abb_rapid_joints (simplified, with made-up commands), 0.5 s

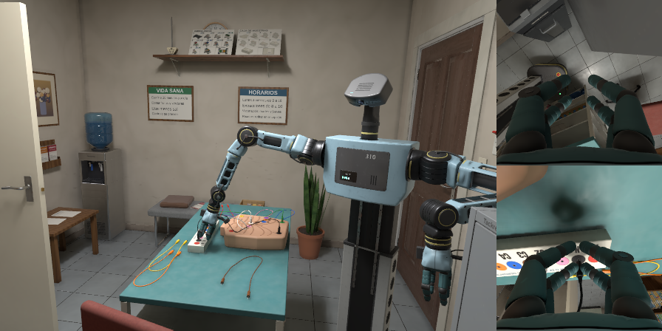R joints -51 118 -29 86 -27 6 113, 293 -647 65, 15 -22 -96, 89 46 4, 3, tips 18 -12 129, 19 8 127, -19 9 128, -19 -9 128. L joints 71 79 -84 127 -104 87 49, 369 318 208, -1 10 -99, 100 1 -1, 24, tips 19 20 131, 19 -20 131, -19 -20 131, -19 20 131. Torso joints 829. Base. Camera 1286 400 693, -77 -61 -19, -63 78 2
T_ROB_R: MoveAbsJ [-51.4,117.6,-29.0,85.7,-27.2,6.3,112.9], v10, fine, tool0;
T_ROB_R: g_MoveTo 3.5;
T_ROB_R: Set_thumb [18.3,-11.9,128.8];
T_ROB_R: Set_index [18.6,7.8,127.3];
T_ROB_R: Set_middle [-18.6,9.1,127.7];
T_ROB_R: Set_ring [-18.6,-8.8,127.7];
T_ROB_L: MoveAbsJ [71.0,79.2,-83.8,126.6,-104.1,86.7,48.5], v10, fine, tool0;
T_ROB_L: g_MoveTo 23.5;
T_ROB_L: Set_thumb [18.7,20.0,131.2];
T_ROB_L: Set_index [18.6,-19.7,131.0];
T_ROB_L: Set_middle [-18.6,-19.6,131.5];
T_ROB_L: Set_ring [-18.6,20.2,131.3];
Set_torso [828.8];
Set_base [0.0,0.0,0.0];

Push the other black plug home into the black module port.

T_ROB_R: MoveAbsJ [-48.0,117.7,-30.8,84.8,-27.1,8.9,112.0], v30, fine, tool0;
T_ROB_R: g_MoveTo 22.4;
T_ROB_R: Set_thumb [18.3,-19.4,131.3];
T_ROB_R: Set_index [18.6,19.3,131.4];
T_ROB_R: Set_middle [-18.6,19.4,131.4];
T_ROB_R: Set_ring [-18.6,-19.2,131.5];
T_ROB_L: Set_index [18.6,-19.8,130.9];
T_ROB_L: Set_ring [-18.6,20.1,131.3];
Set_base [-0.1,-0.1,0.0];
